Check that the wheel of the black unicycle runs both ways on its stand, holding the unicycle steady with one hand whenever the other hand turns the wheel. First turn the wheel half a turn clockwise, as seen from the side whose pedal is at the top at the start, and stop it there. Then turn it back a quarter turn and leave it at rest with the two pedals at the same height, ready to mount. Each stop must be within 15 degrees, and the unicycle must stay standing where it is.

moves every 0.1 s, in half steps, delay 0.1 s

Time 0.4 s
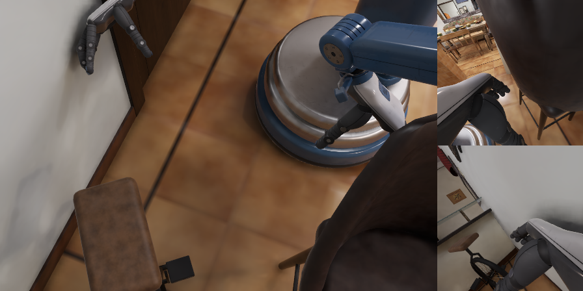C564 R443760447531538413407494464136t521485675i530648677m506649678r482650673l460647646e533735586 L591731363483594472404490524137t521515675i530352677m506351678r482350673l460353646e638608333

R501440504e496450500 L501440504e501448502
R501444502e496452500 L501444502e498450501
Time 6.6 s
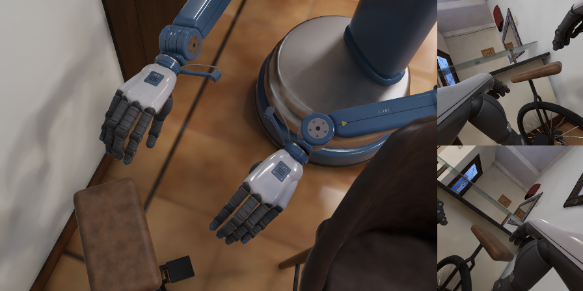C564 R466747371470570436470429437110t522501676i529633678m506633678r483633672l460635652e542714527 L520770341445577468535556575137t521516675i530351677m506351678r482350673l460353646e672719403

L494502496502492499500
hold
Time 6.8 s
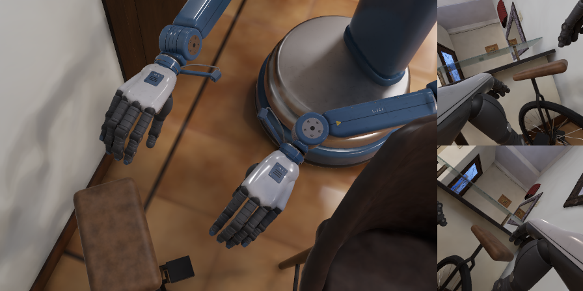C564 R466746371470570436470429437110t522501676i529633678m506633678r483633672l460635652e542714527 L519770340446578468532555577137t521516675i530351677m506351678r482350673l460353646e670720404

hold
hold
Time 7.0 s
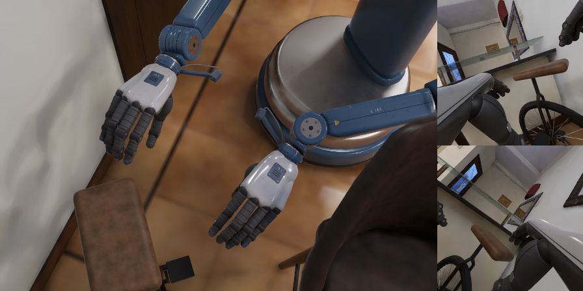C564 R466746371470570436470429437110t522501676i529633678m506633678r483633672l460635652e542714527 L519771340446578467532555577137t521516675i530351677m506351678r482350673l460353646e670720405

hold
hold
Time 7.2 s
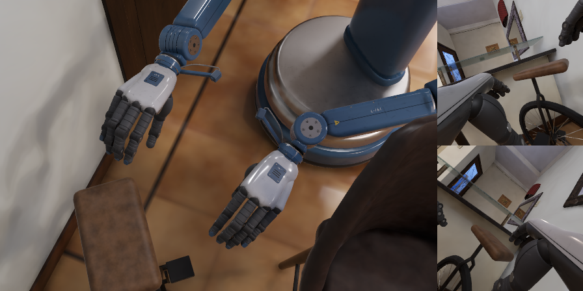C564 R466746371470570436470429437110t522501676i529633678m506633678r483633672l460635652e542714527 L519771340446578467532555577137t521516675i530351677m506351678r482350673l460353646e670720405

R501496504 L501496502
R501494504
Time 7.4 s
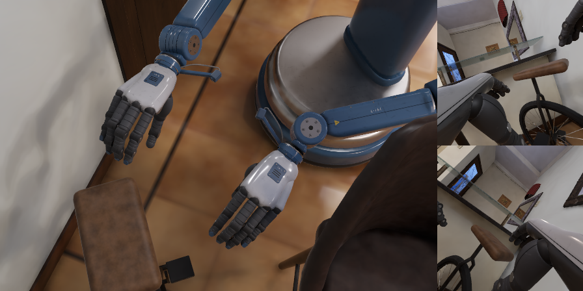C564 R466746371470570436470429437110t522501676i529633678m506633678r483633672l460635652e542714527 L519771340446578467532555577137t521516675i530351677m506351678r482350673l460353646e670720405

R501494504 L501494504
hold
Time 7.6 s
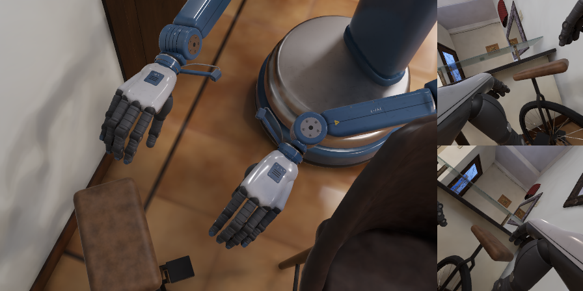C564 R466746371470570436470429437110t522501676i529633678m506633678r483633672l460635652e542714527 L519770340446578467532555577137t521516675i530351677m506351678r482350673l460353646e670720405

hold
hold
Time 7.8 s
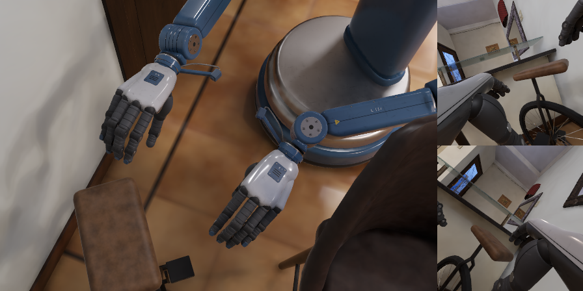C564 R466746371470570436470429437110t522501676i529633678m506633678r483633672l460635652e542714527 L519770340446578467532555577137t521516675i530351677m506351678r482350673l460353646e670720405

Lt507496501i500496499m500499500
Lt548467502i502482492m500488499r500496499
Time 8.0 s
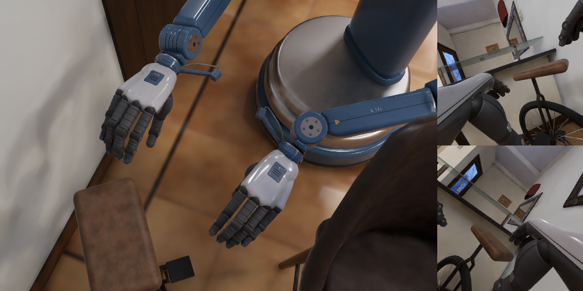C564 R466746371470570436470429437110t522501676i529633678m506633678r483633672l460635652e542714527 L519770340446578467532555577137t523514676i530351677m506351678r482350673l460353646e670720405

Lt580424484i505461478m500468493r498481494l496494496
Lt572389455i507454467m500449479r496464483l492490493
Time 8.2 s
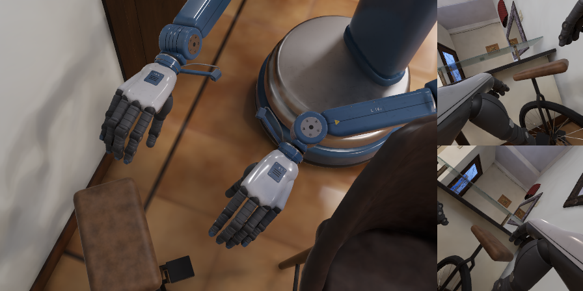C564 R466746371470570436470429437110t522501676i529633678m506633678r483633672l460635652e542714527 L519770340446578467532555577127t575481676i532333669m506335676r482343671l459352645e670720405

Lt517380435i506464470m501455477r494456473l487480484
Lt479415449i503481481m501469478r496474482l487477479
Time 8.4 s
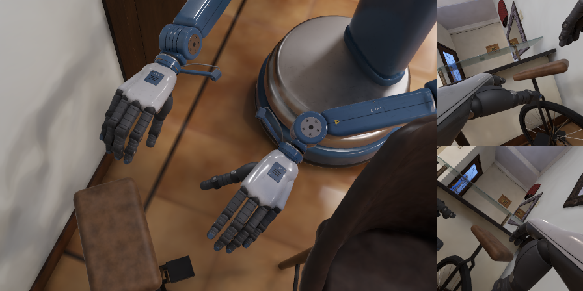C564 R466746371470570436470429437110t522501676i529633678m506633678r483633672l460635652e542714527 L519770340446578467532555577075t613398632i536305648m506298659r478312655l453344640e670720405

L501498502500500500500t470457475m500485486r497486488l492485485
Lt483489496i501500499m500495495
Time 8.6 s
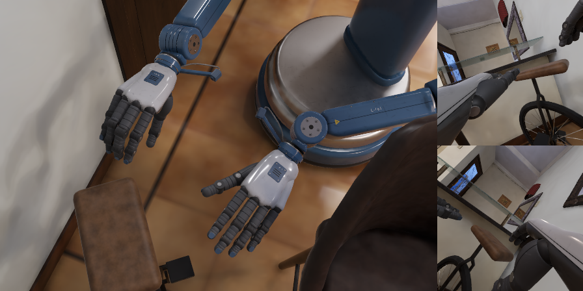C564 R466746371470570436470429437110t522501676i529633678m506633678r483633672l460635652e542714527 L519770340446578467532555577045t588358608i537299642m506285648r476301646l446332629e670720405

Lt491503508i502506506m500527519r500511509l499500499
Lt491516518i503523519m500608529r504577529l503531517
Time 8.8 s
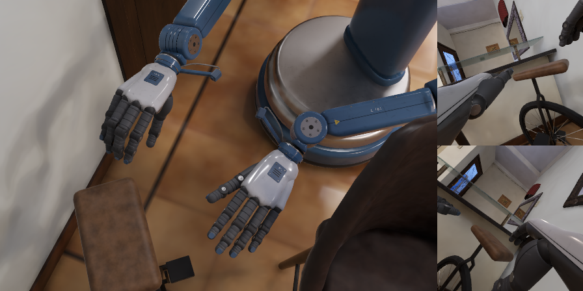C564 R466746371470570436470429437110t522501676i529633678m506633678r483633672l460635652e542714527 L519770340446578467532555577038t581357611i538304647m506292654r475302647l445333630e670720405

Lt481524522i504528520m501650475r509636493l515590510
Lt469525516i502529517m502615424r509621432l523609462
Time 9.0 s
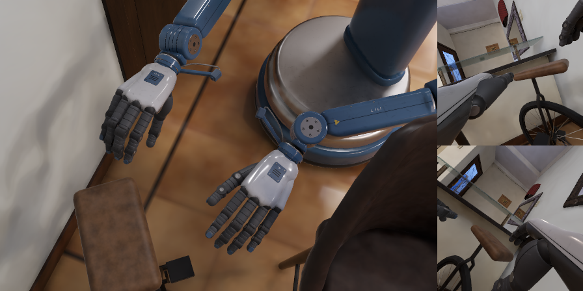C564 R466746371470570436470429437110t522501676i529633678m506633678r483633672l460635652e542714527 L519770340446578467532555577000t572371627i540326665m507400670r481387670l453376650e670720405

Lt475514508i501516507m501545427r505561418l516571429
Lt488509502i500507502l509519443
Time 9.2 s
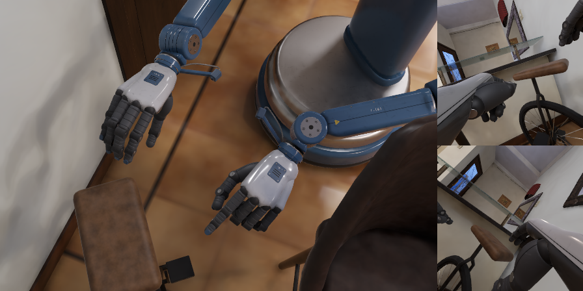C564 R466746371470570436470429437110t522501676i529633678m506633678r483633672l460635652e542714527 L519770340446578467532555577000t549384634i540345674m508444604r485448601l467449600e670720405

Lt498504499i500499498m500500490l502499479
Lt499502500i501496497m500499492r500499493l501499495
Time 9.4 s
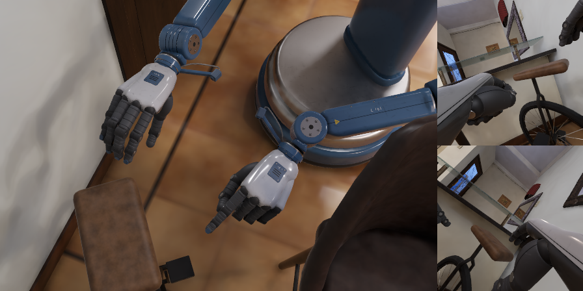C564 R466746371470570436470429437110t522501676i529633678m506633678r483633672l460635652e542714527 L519770340446578467532555577000t548387634i540349676m508444597r486448589l468448579e670720405

L501498502t499501500i501495496
L501502502t499501500m500499497
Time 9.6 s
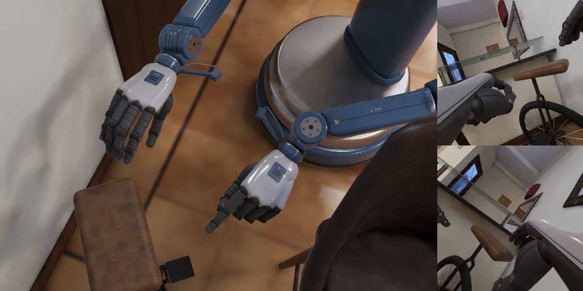C564 R466746371470570436470429437110t522501676i529633678m506633678r483633672l460635652e542714527 L519770340446578467532555577000t547388634i541347675m508444591r486447585l469447578e670720405

Re491504499 L503506501e496506495
R501494502e495512498 L503510501e496512495
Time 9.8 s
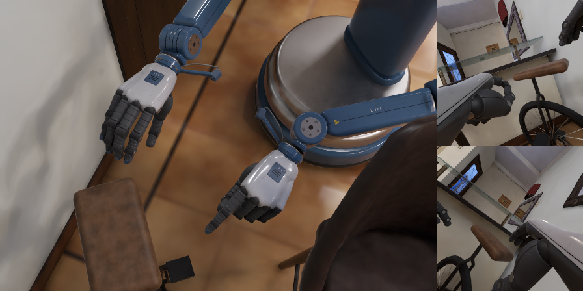C564 R466746371470570436470429437110t522501676i529633678m506633678r483633672l460635652e542714527 L519771340446578467532555577000t546389634i541345672m508443591r486447584l469447577e670720405

Re499518496 L501514502e496520495
Re502522495 L501518502e495522498
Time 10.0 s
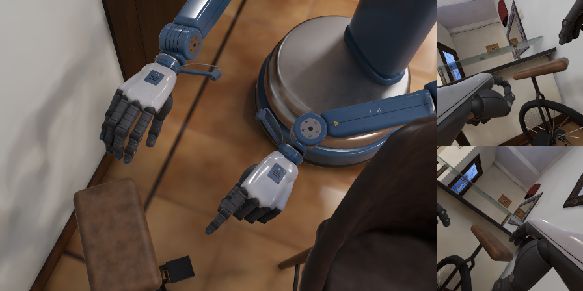C564 R466746371470570436470429437110t522501676i529633678m506633678r483633672l460635652e542716527 L519773340446578467532555577000t546389634i541344672m508443591r486447584l469447577e670722405

Re504526494 L501522502e495526498
Re506530493 L501526502e495530498
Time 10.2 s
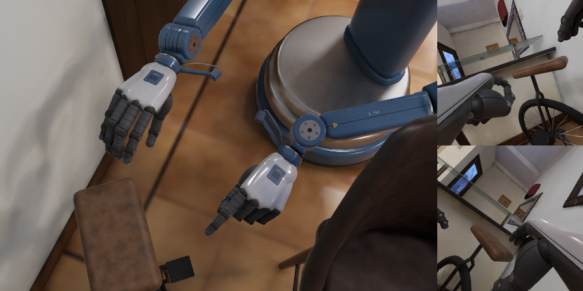C564 R466746371470570436470429437110t522501676i529633678m506633678r483633672l460635652e543719527 L519775340446578467532555577000t546389634i541344672m508443591r486447584l469447577e670724405

Re508534493 L501530502e495534498
Re507538491 L501534502e495538498
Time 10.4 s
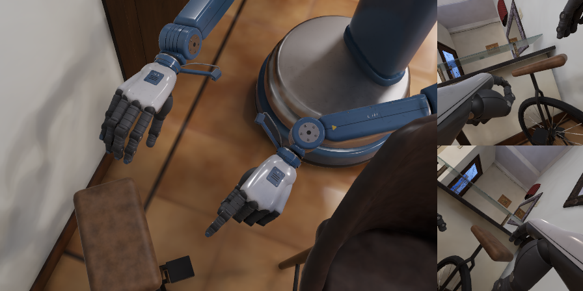C564 R466746371470570436470429437110t522501676i529633678m506633678r483633672l460635652e544723526 L519779340446578467532555577000t546389634i541344672m508443591r486447584l469447577e670728404

Re507540491 L500536500e496542500
Re506542489 L501538502e496544500
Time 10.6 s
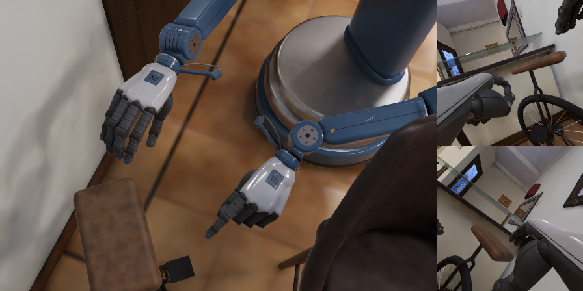C564 R466746371470570436469429437110t522501676i529633678m506633678r483633672l460635652e545727526 L519783340446578467532555577000t546389634i541344672m508443591r486447584l469447577e670732405

R501496504e506544489 L501540502e496546500
Re506544487 L501544502e496546500
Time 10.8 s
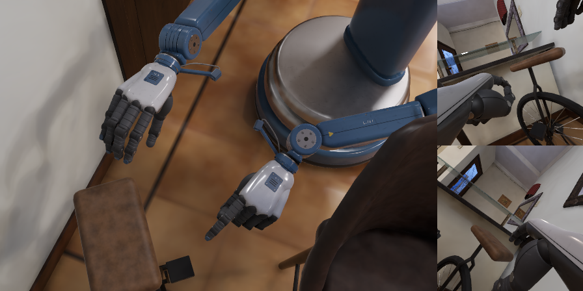C564 R466746371470570436470429436110t522501676i529633678m506633678r483633672l460635652e546732525 L519787340446578467532555577000t546389634i541344672m508443591r486447584l469447577e670736405

Re506542487 L501544502e496546500
Re503540486 L501546502e494546500
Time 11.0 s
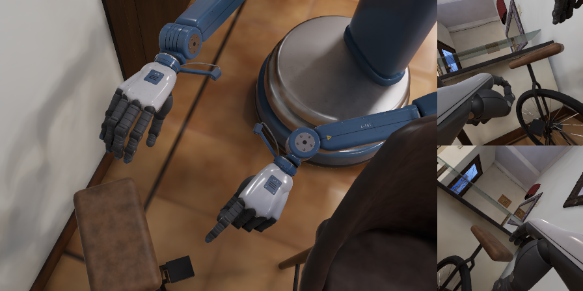C564 R466746371470570436470429437110t522501676i529633678m506633678r483633672l460635652e547736524 L519792340446578467532555577000t546389634i541344672m508443591r486447584l469447577e670741405

Re503540486 L501546502e494546500
Re501540487 L501546502e494546500
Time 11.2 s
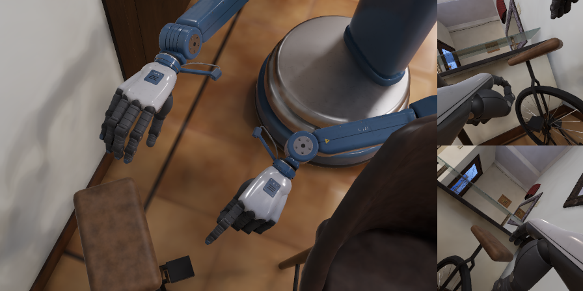C564 R466746371470570436470429437110t522501676i529633678m506633678r483633672l460635652e547740523 L519797340446578467532555577000t546389634i541344672m508443591r486447584l469447577e670745405

Re501540487 L501544502e494546500
Re499538486 L501546502e494546502
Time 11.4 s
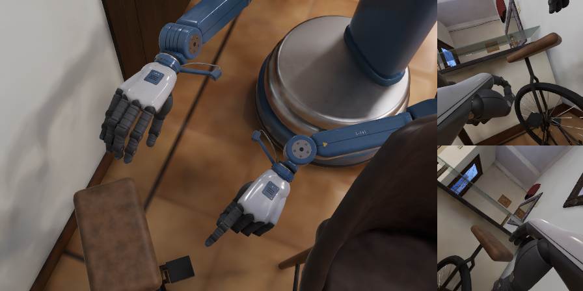C564 R466746371470570436470429436110t522501676i529633678m506633678r483633672l460635652e548745522 L519802340446578467532555577000t546389634i541344672m508443591r486447584l469447577e670750405

Re499538486 L500544500e494546502
Re497538486 L501542502e496546500
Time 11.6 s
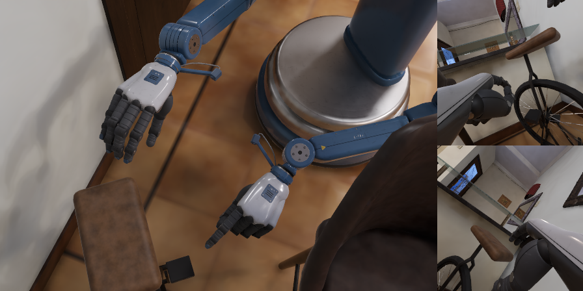C564 R466746371470570436470429437110t522501676i529633678m506633678r483633672l460635652e548749521 L519807340446578467532555577000t546389634i541344672m508443591r486447584l469447577e670754405

Re497538486 L501538502e497546497
R499498503e496538484 L501536502e499544496
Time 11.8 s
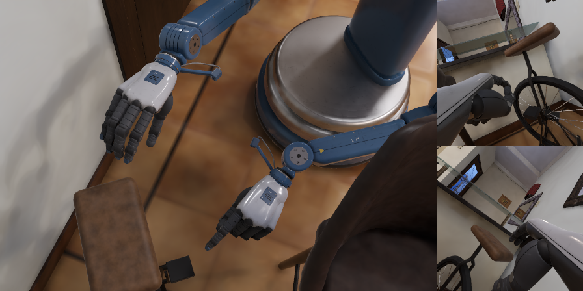C564 R466746371470570436470429437110t522501676i529633678m506633678r483633672l460635652e548753520 L519811340446578467532555577000t546389634i541344672m508443591r486447584l469447577e670759405

Re496536484 L500534500e498544494
Re496536484 L501532502e500542494
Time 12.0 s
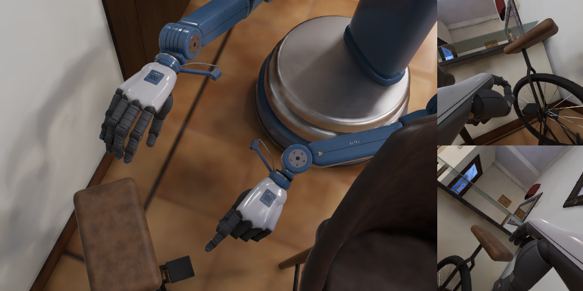C564 R466746371470570436470429437110t522501676i529633678m506633678r483633672l460635652e548757518 L519815340446578467532555577000t546389634i541344672m508443591r486447584l469447577e670763405

Re495530487 L501528502e499536496
Re496522489 L503524501e497528497
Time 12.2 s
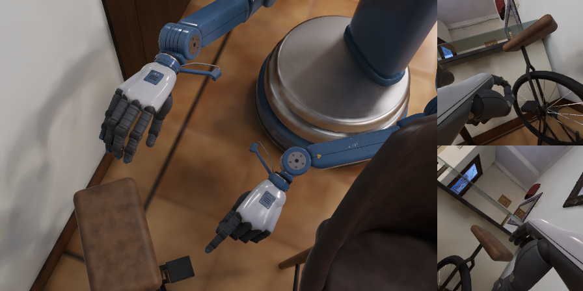C564 R466746371470570436470429437110t522501676i529633678m506633678r483633672l460635652e547760517 L519818340446578467532555577000t546389634i541344672m508443591r486447584l469447577e670767404

Re495516493 L500518500e496522500
Re496514495 L501516502e496518500
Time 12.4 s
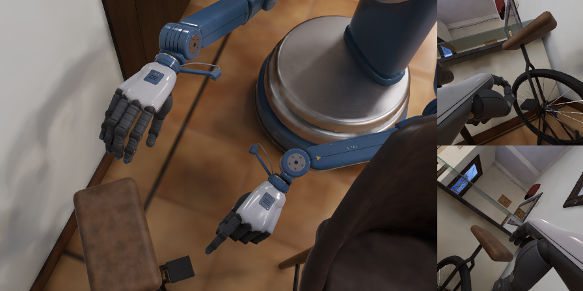C564 R466746371470570436470429437110t522501676i529633678m506633678r483633672l460635652e547762516 L519820340446578467532555577000t546389634i541344672m508443591r486447584l469447577e670769404

L501512502e496514500
R501500502 L501508502e497510499
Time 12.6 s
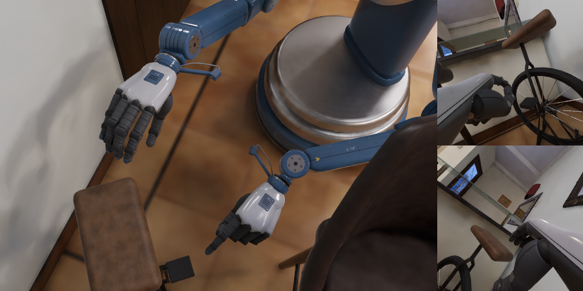C564 R466746371470570436470429437110t522501676i529633678m506633678r483633672l460635652e547763516 L519822340446578467532555577000t546389634i541344672m508443591r486447584l469447577e670771404

hold
hold
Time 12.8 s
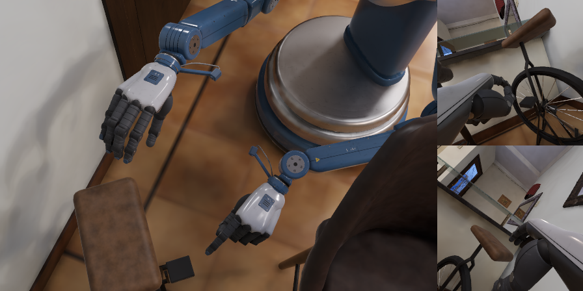C564 R466746371470570436470429437110t522501676i529633678m506633678r483633672l460635652e547764516 L519822340446578467532555577000t546389634i541344672m508443591r486447584l469447577e670772404

R501496502
hold
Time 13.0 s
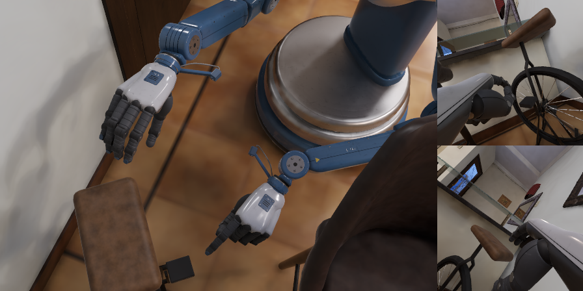C564 R466746371470570436470429437110t522501676i529633678m506633678r483633672l460635652e547764516 L519822340446578467532555577000t546389634i541344672m508443591r486447584l469447577e670772404

hold
R496500495498496501500t499502500i501497500m500497500r500497500l500501500 L499504503503498501500
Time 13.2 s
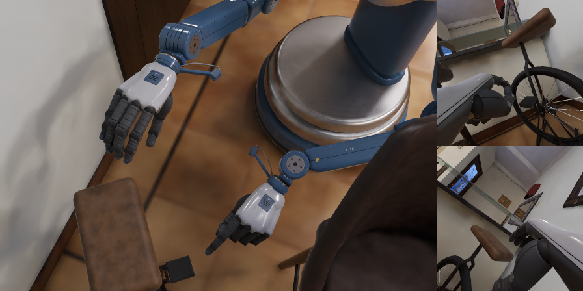C564 R466746371470570436470429437110t522501676i529633678m506633678r483633672l460635652e547764516 L519822340446578467532555577000t546389634i541344672m508443591r486447584l469447577e670772404

R490504485498494501500t500505500m500499500r500495500l500498501e454482510 L496510506508494503500
R479512474500492500500t500503500i500498500m500499500r500499500l500501500e424468515 L489522511513488506500
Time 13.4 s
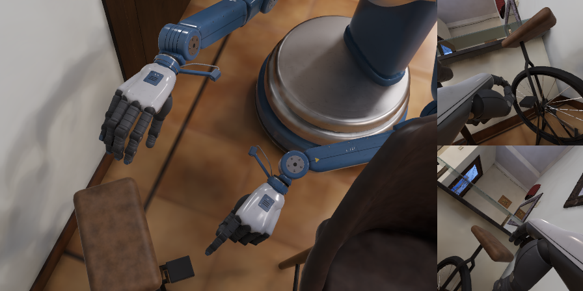C564 R465746370471570435471428436106t521503676i530630678m506631678r483630672l460634652e543762517 L519823341446578468530553579000t546389634i541344672m508443591r486447584l469447577e669772405

R475516465500490500500t500504500i500496500m500496500r500497500l500499500e404454519 L484530515518484508500
R472516462498488501500t500503500i500495500m500495500r500496500l500497501e393442519 L483538516523482510500
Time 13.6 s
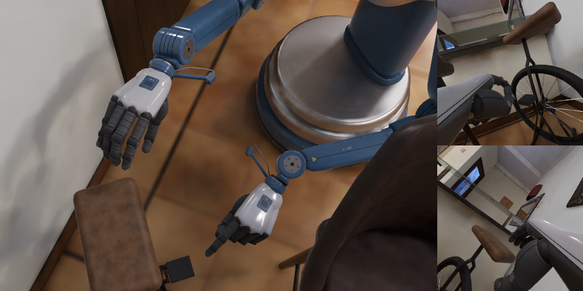C564 R462748366473570434473429435103t522505676i530629678m506630678r483630672l461633653e535758518 L517827342446578470525549584000t546389634i541344672m508443591r486447584l469447577e666774409

R471516460498486501500t500504500i500494500m500495500r500495500l500494502e392430515 L482538514524480512500
R475516458498486501500t500504500i500496500m500495500r500496500e401424505 L482538514526480511500
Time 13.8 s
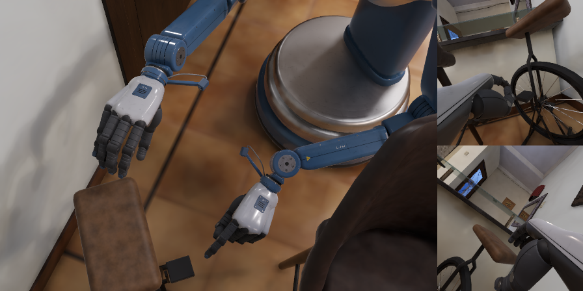C564 R460750361475570433476428434097t522507676i530625678m506626678r483626672l461627655e525752520 L515831343444579474517542589000t546389634i541344672m508443591r486447584l469447577e662776413

R477516460498488501500t500505500m500499500r500495500l499497500e413420494 L480538514526478511500
R484514461497490499500t500501500i500498500m500499500r500499500l499503499e434426486 L478536511525478509500
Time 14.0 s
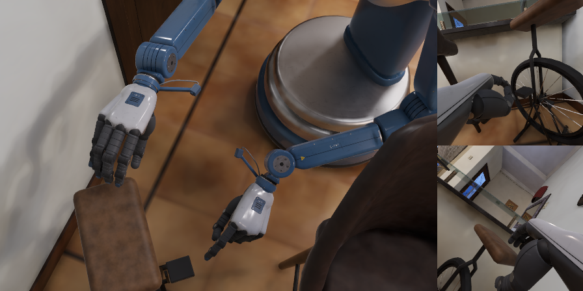C564 R457752357478570432480428433092t522510676i530623678m506624678r483624672l462622656e516745519 L513835345443579477509534594000t546389634i541344672m508443591r486447584l469447577e657778417

R490510465497492499500t500503500i500495500m500497500r500497500l499502499 L478536511523480510500
R496508469t500504500i500495500m500495500r499496500l499503498 L474526506521482509500
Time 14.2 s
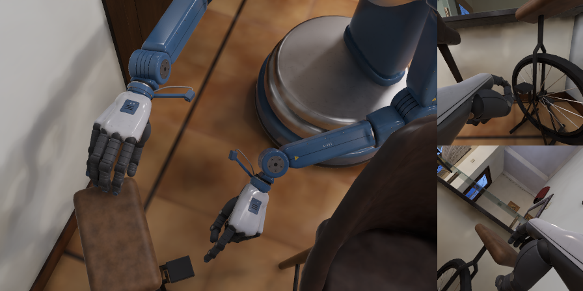C564 R456754353480569431481428433090t522511676i530621678m506624678r483623672l462621657e511739517 L511839346442579480501526597000t546389634i541344672m508443591r486447584l469447577e652780421

R497504477t500506500i500495500m500495500r500495500e477458479 L472520505520484507500
R502502484i500496500m500495500r500496500l499504498e486470482 L468508500517486506500e454500488
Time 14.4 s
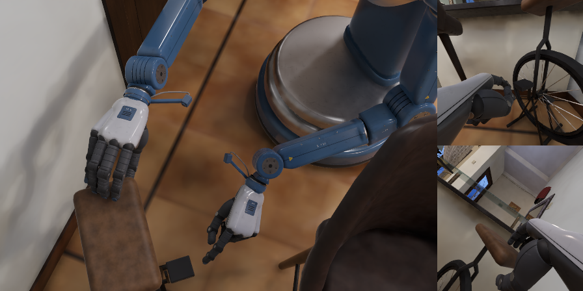C564 R456755350481569430481428433083t522515676i530618678m506620678r482619672l462619657e509735515 L508842346440578482495519598000t546389634i541344672m508443591r486447584l469447577e647780423

R501498491t500505500i500496500m500494500r500496500l499503498e490480487 L471500497513488506500e465494467
Rt500507500i500494500m500492500r500493500l499506498e494488491 L478496494508492503500
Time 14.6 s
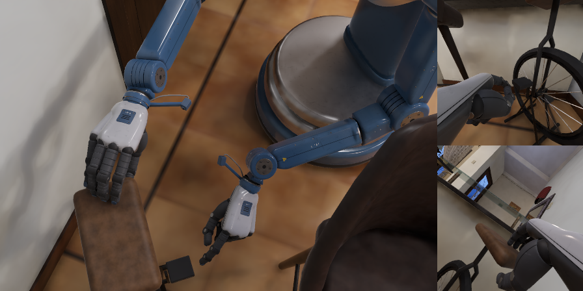C564 R455755349481569430481428434077t522517676i530615678m506617678r482617672l462618657e509733514 L504842346439578483490514599000t546389634i541344672m508443591r486447584l469447577e644780420

Rt500509500i500492500m500490500r500491500l499510497 L485496500505496502500
Rt500499500i500490500m500490500r500490500
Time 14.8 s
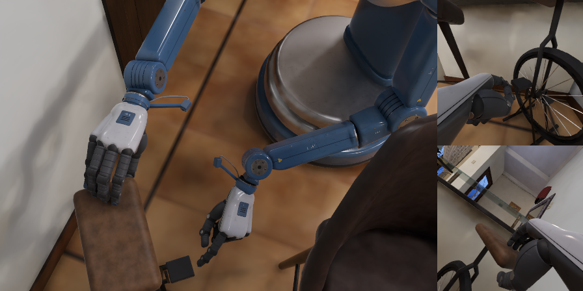C564 R455755348481569430481428433070t522520676i530611678m506612678r482611673l462620657e509733514 L503842346439577484488511599000t546389634i541344672m508443591r486447584l469447577e642780419

Rt500502500i500499500m500499500r500496500 L498496501502500499500
Rt501510499i500499500m500499499
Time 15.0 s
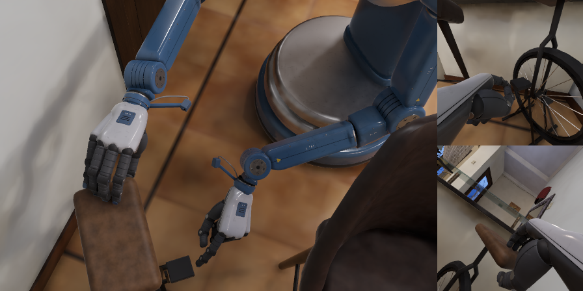C564 R455755348480569430482427434070t521518677i530608678m506610679r483606673l462623656e509733514 L502842346439577484488511599000t546389634i541344672m508443591r486447584l469447577e642780419

R503500503t501519498i500497499m500499498
Rt501519498i500494499m500497499l499504499
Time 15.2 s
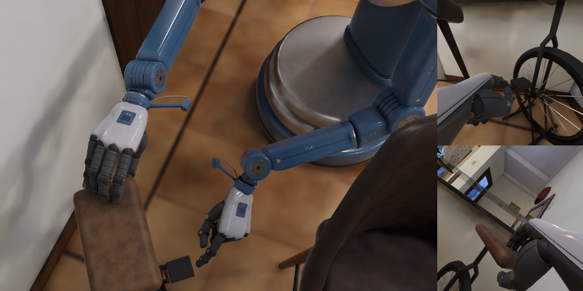C564 R455755349480569430482427434068t521521676i530610678m506612678r482607673l462624656e509733514 L503842346439578485488511599000t546389634i541344672m508443591r486447584l469447577e642780419

Rt502518498i500491499m500493499r500499500 L498496501
Rr500498500 L495496498
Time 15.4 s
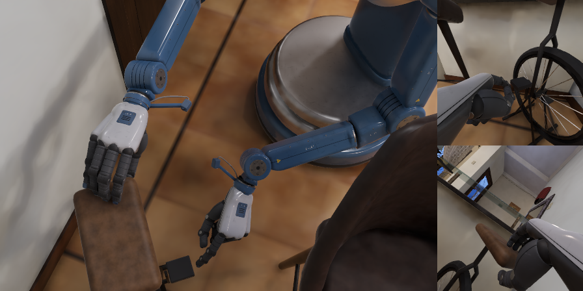C564 R455755349480568430482427434067t521523676i530610678m506612678r482607673l461626655e508733515 L502842346439578485488511599000t546389634i541344672m508443591r486447584l469447577e642780419

L491496495
L490496496
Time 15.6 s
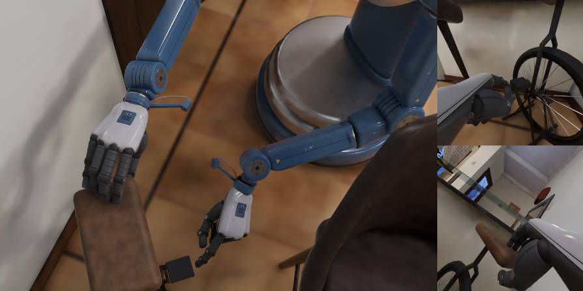C564 R455755349480568430482427434067t521522676i530609678m506611678r482606673l461627655e508733515 L501842345439578485488511599000t546389634i541344672m508443591r486447584l469447577e641780419

L490496497
L488498498
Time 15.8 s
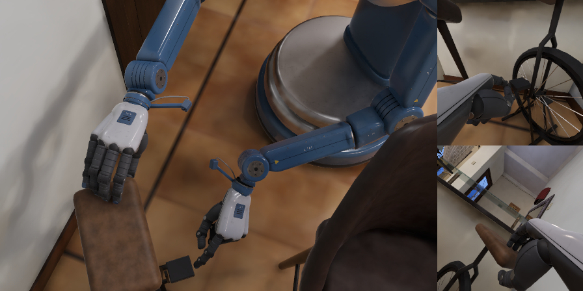C564 R455755349480568430482427434066t521522676i530609678m506611678r482606673l461627655e508733515 L500842345439578485489511599000t546389634i541344672m508443591r486447584l469447577e640779418

L490498497
R503496503500500500500 L503496501
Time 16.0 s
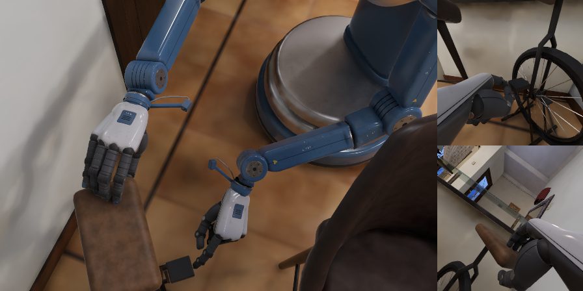C564 R455755349480568429482427434066t521522676i530609678m506611678r482606673l461628655e508733515 L500842344439578484488511599000t546389634i539344672m508443591r486447584l469447577e639779419

hold
L503498503
